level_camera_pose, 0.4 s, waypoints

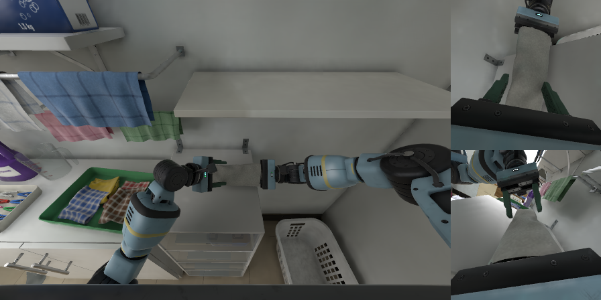R 67 467 367, -100 0 3, 2 -66 75, 39. L -10 444 352, 66 57 48, -2 65 -76, 66. Base. Head 0 43. Camera 1397, 0 68 73, 100 0 0
R517617342400500503502434575039 L497611338566557548498565424066 B500500500 E500500

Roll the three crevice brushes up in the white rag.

R517617342400500503502434575029 L497614341566557549498566425066 E499500
